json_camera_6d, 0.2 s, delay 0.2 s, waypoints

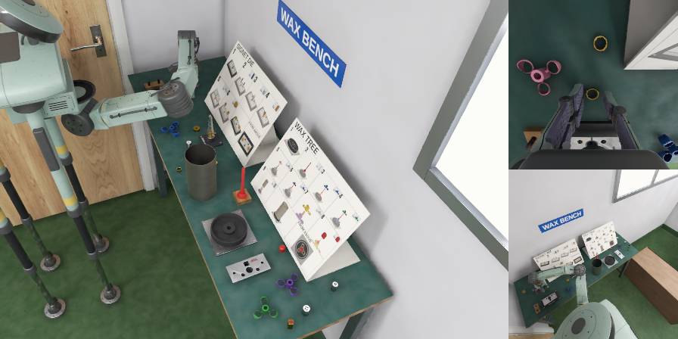R -273 -335 1843, -6 68 73, 40 68 -61, 34. Base. Camera 1163, 5 -68 -73
{"arm": {"position": [-0.273, -0.335, 1.843], "rotation": [0.913, -0.260, 0.315, 0.405, 0.681, -0.611], "gripper": 0.034}, "base": [0.000, 0.000, 0.000]}

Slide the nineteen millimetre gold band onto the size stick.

{"arm": {"position": [-0.274, -0.328, 1.850], "rotation": [0.913, -0.268, 0.307, 0.405, 0.681, -0.610], "gripper": 0.034}, "base": [0.000, 0.000, 0.000]}
